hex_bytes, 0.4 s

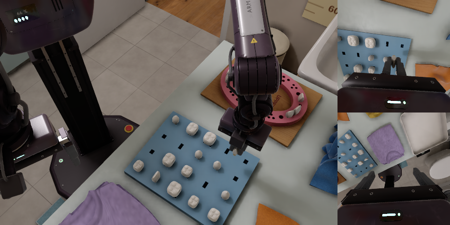R -225 499 218, 1 100 0, -87 1 -49, 110. L 171 722 386, 0 100 0, 85 0 -53, 13. Base. Camera 831, -1 82 57, 100 1 0

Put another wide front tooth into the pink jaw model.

8087FF800800800800000CCB9A980B80481179FFFF800800800
